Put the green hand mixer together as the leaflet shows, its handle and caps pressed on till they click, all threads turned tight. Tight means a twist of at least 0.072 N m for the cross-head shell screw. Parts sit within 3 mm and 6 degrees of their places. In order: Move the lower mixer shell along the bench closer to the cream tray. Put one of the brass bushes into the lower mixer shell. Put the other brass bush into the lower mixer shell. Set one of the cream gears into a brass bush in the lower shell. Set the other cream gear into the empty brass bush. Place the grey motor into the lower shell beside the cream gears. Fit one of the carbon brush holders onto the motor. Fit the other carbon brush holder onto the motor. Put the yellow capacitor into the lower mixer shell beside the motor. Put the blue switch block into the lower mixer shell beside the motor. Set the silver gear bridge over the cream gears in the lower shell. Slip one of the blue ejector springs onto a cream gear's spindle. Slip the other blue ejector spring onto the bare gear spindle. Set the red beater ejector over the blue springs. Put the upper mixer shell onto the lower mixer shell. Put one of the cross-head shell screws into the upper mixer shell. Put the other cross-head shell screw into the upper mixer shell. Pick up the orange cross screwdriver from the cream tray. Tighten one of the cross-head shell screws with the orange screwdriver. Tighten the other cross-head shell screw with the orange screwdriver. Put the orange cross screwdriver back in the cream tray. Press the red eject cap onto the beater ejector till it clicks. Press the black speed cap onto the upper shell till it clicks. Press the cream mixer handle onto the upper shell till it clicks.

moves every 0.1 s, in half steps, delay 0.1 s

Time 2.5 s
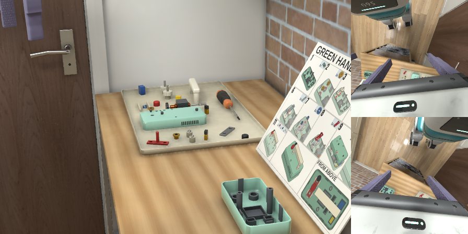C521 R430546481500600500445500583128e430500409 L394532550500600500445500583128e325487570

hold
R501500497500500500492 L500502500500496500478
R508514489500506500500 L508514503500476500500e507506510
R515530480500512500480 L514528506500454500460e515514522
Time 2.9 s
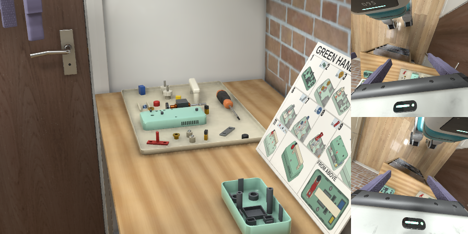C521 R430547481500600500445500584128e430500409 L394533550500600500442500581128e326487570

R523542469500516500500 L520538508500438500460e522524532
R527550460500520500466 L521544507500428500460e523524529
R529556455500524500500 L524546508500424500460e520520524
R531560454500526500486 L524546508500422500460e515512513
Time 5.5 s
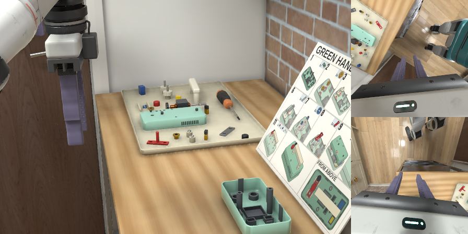C521 R457585460500600500492500600049e444535388 L414565562501600501442501419028e341495581

B559502537
B561503539
L499500503 B560502538
B555502535
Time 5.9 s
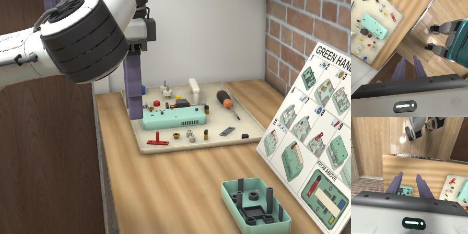C521 R478586489500600500481500598049e473534416 L424566586500600500451501413028e350495596

B548501531
B539501525
B527501517
R498498496 B513501508
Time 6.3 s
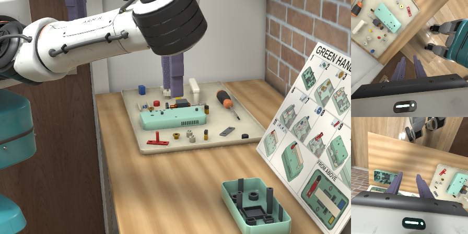C521 R494586515500600499472500596049e496534442 L431566607500600500460500408028e356495609

L497498495500500500500 B503500499
R497498495 B499499489
B499500479
B500500469
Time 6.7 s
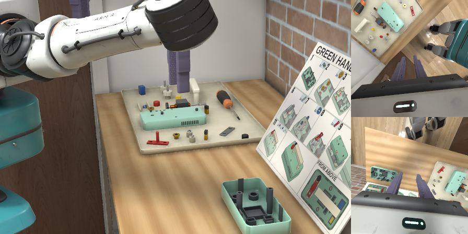C521 R496585517500600500472500596049e499535444 L433565609500600500460500408028e358495612

R500500500500502500500 L503500501 B500500459
L502500499 B500500450
B501500443
B501500436
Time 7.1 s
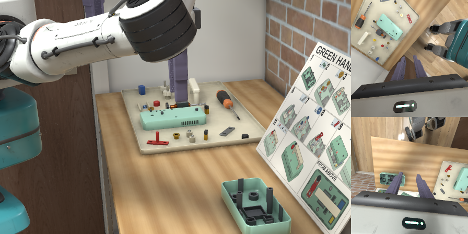C521 R496585503500600500485500599049e489535431 L444566602500600500449500414028e370495614

R500500500 B500500430
B500500426
L501498497 B500500424
L502500499500502500500 B500500422
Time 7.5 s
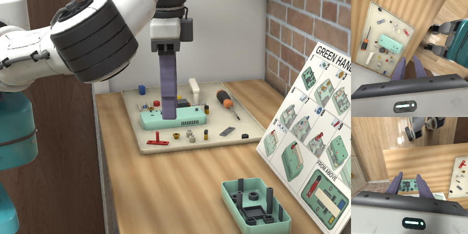C521 R491585480500600500506500600049e469535410 L461566587500600500432500426028e391495614

R500500500 B500500421
R499500498 B500500423
B500500426
B500500430
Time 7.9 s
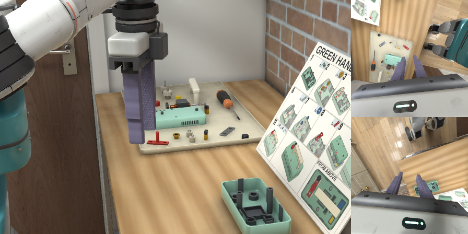C521 R479586454500600500529500596049e442535392 L477566566500600500416500446028e415495608

B500500436
B500500443
B500500450
R501500502 B500500458
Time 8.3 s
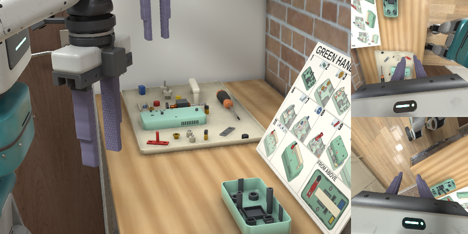C521 R466586436500600500548500588049e416535382 L485566545500600500407500463028e433495600

L499500503 B500500468
B500500478
R501500502 L501500502500498500500 B500500489
R503500501 L501500502
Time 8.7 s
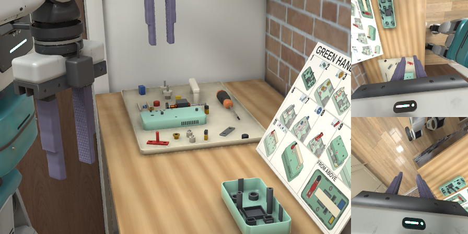C521 R457586428500600500556500583049e402535379 L488566535500600500404500473028e442495594

hold
hold
hold
hold
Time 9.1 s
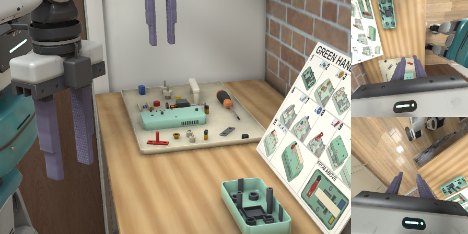C521 R457586427500600500557500582049e402535379 L488566535500600500404500473028e442495594

L507528510500512500500
L517558521502524499500
L523584529503532501500
L527598533503538501500e533538522
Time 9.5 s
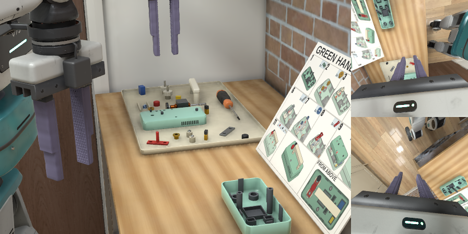C521 R457586427500600500557500582049e402535379 L490574537500600501401500484028e444498596

L528606535502542499500e533542522
L528608535502544499500e540560527
L532610533504546498500e544572527
L534608524504550498500e545578520
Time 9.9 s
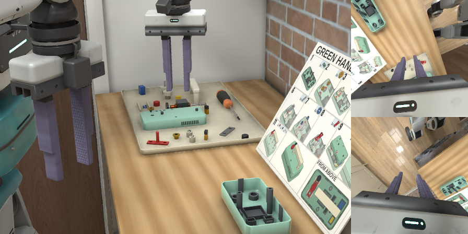C521 R457586427500600500557500582049e402535379 L496598545500600503401500517028e453508601

L534592488504560498500e548572494
L535572452505570496500e547554459
L533548422505572496500e543538433
L529528408505568496500e536528423
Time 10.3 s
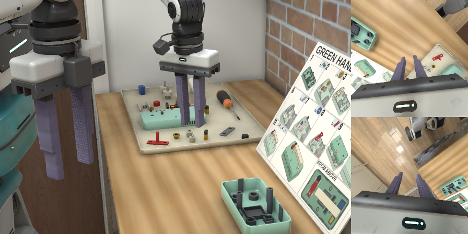C521 R457586427500600500557500582049e402535379 L504616540504600505421500561028e463523599

L523516420502556495500e524520435
L516510441501540497500
L509504469499522498500
L502502490
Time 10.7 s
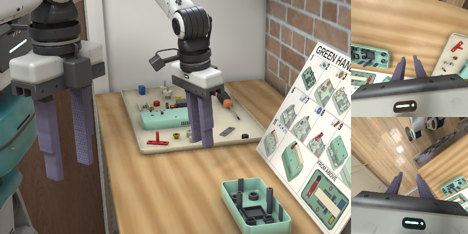C521 R457586427500600500557500582049e402535379 L508620525507600505448499586028e469529585

L500500500
hold
L500500500
L500502500
hold
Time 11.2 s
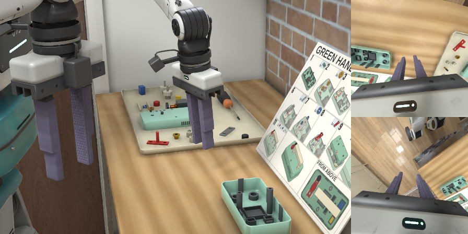C521 R457586427500600500557500582049e402535379 L508620524508600504449500586028e469529584

hold
hold
L516502483499508503500
L534506466500518504500
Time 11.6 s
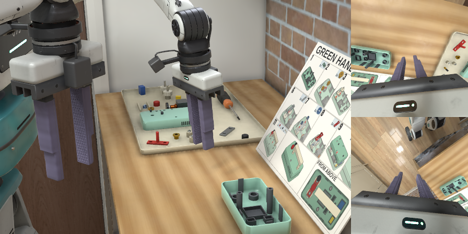C521 R457586427500600500557500582049e402535379 L509620524508600504450500587028e470529584

L548510452498526505500
L556512446496528506500
L556512446497528508500
L552516451498528505500
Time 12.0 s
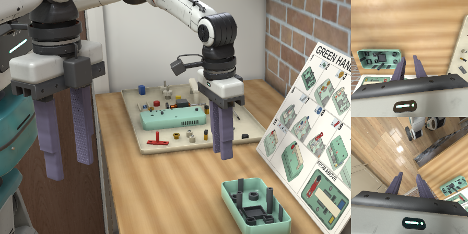C521 R457586427500600500557500582049e402535379 L520623513503600501467500594028e473538573

L536524465499520503500
L521534479498512501500
L511542490
L505544497
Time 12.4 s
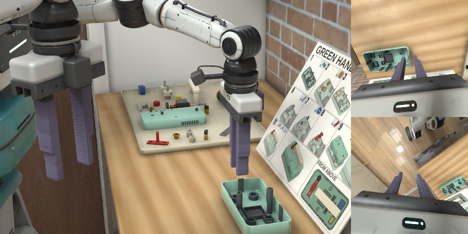C521 R457586427500600500557500582049e402535379 L526629507499600500480500598028e473549558

L504542498e498518492
L502538499500500500494
L500522500
L500508500500500500494
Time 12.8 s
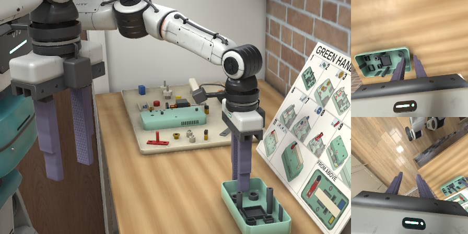C521 R457586427500600500557500582049e402535379 L527637506500600500480500598027e472554556

L500500500500500500494
hold
hold
hold
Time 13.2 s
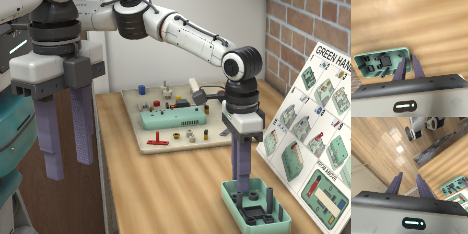C521 R457586427500600500557500582049e402535379 L527638506500600500480500598022e472555555

L500500500500500500494
hold
L500500500500500500497
hold
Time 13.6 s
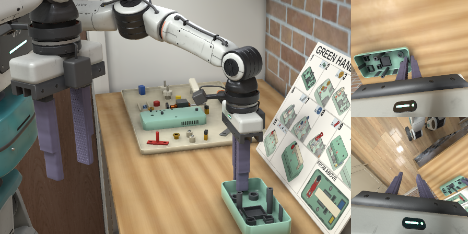C521 R457586427500600500557500582049e402535379 L527637506500600500480500598005e472554555

L500500500500500500497
hold
hold
L500500500500500500504
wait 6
L500476500
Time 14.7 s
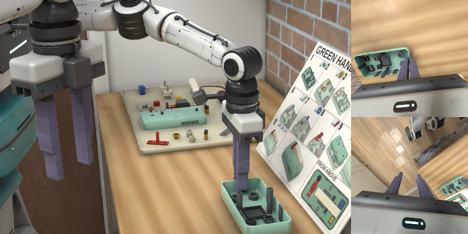C521 R457586427500600500557500582049e402535379 L527637506500600500480500598005e472554555

L500452500
L498434501499500498500
L495432507
L482440522500502500500e501450548
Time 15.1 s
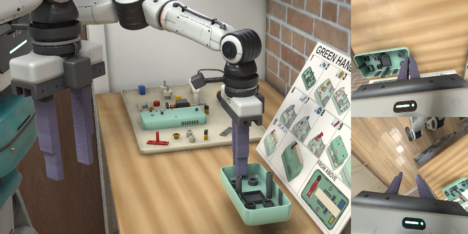C521 R457586427500600500557500582049e402535379 L526627506501600500480500598005e473549557

L464456540498506501500e503444574
L451476555498508501500e500452591
L447492561498508501500e495466591
L454500551499508503500e493478572
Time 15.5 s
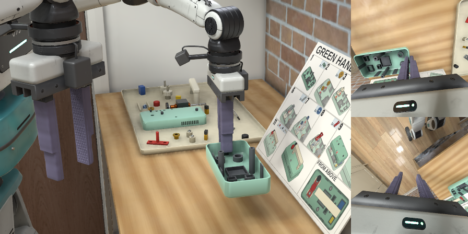C521 R457586427500600500557500582049e402535379 L518619516501600500485500599005e473538572

L463502538499506503500
L481500520
hold
hold
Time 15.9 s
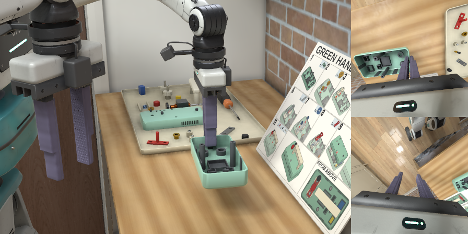C521 R457586427500600500557500582049e402535379 L512619523500600500488500599005e471535584

hold
L479500521500502500500
L457500545500504500500
L438498565497506499500
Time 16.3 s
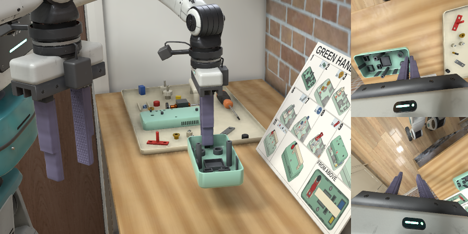C521 R457586427500600500557500582049e402535379 L509620526500600500489500599005e471534586

L427498578498504501500e464478591
L419500586
L421502585501496502500
L432512575501488502500
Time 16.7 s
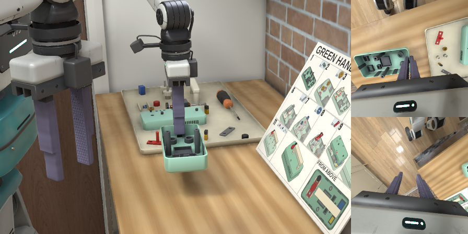C521 R457586427500600500557500582049e402535379 L493619543501600499491501600005e463530606

L446524559501482502500
L470546535501486502500
L489562514e507522501
L497560504e514520491
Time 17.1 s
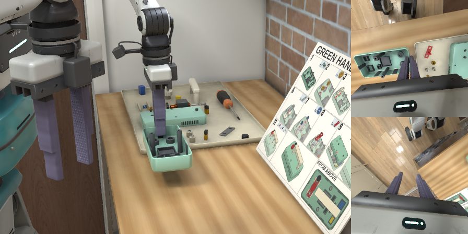C521 R457585427500600500557500582049e402535379 L483627554500600500481500598005e456532619

L500548500e512518492
L500532500
L500520500
L500510500
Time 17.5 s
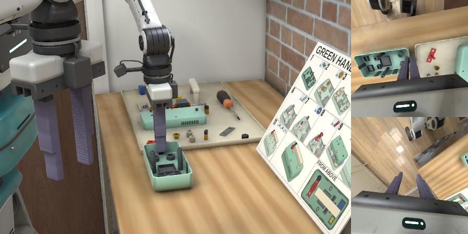C521 R457586427500600500557500582049e402535379 L483637554500600500481500598005e459536617

hold
hold
L500500500500500500514
hold
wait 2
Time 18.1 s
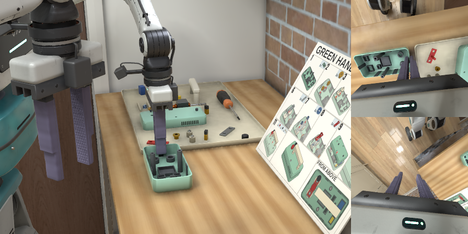C521 R457586427500600500557500582049e402535379 L483638554500600500481500598005e459537617

hold
hold
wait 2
L502474499
L503448501
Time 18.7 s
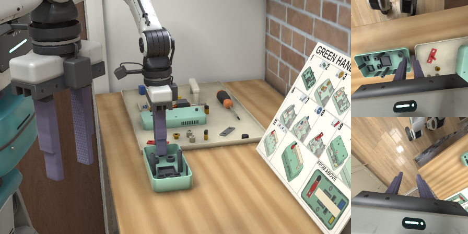C521 R457586427500600500557500582049e402535379 L483637554500600500481500598019e459537617

L508436516
L516442537500500500505
L531464565
L542486586500500500509e461506543
